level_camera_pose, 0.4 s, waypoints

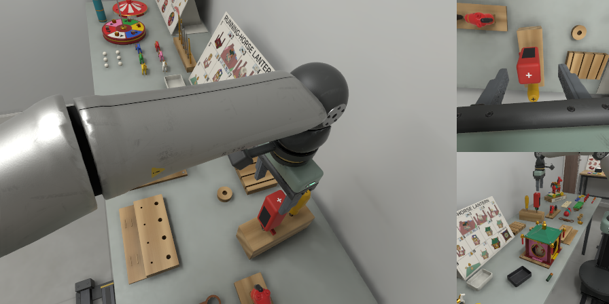R 116 415 238, 0 100 0, -48 0 88, 70. Base. Camera 684, 6 79 61, 100 -8 0
R529604310500600500452500588070 B500500500

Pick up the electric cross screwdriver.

R531605310500600500451500587070
